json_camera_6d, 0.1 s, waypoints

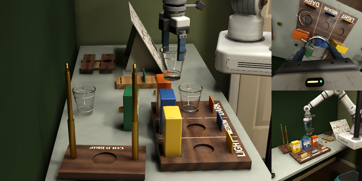R 117 -119 1322, 0 92 39, 43 35 -83, 83. Base. Camera 685, -1 -92 -39
{"arm": {"position": [0.117, -0.119, 1.322], "rotation": [0.901, -0.169, 0.401, 0.435, 0.348, -0.830], "gripper": 0.083}, "base": [0.000, 0.000, 0.000]}

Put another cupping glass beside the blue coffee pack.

{"arm": {"position": [0.169, -0.098, 1.302], "rotation": [0.810, -0.232, 0.539, 0.587, 0.309, -0.748], "gripper": 0.077}, "base": [0.000, 0.000, 0.000]}
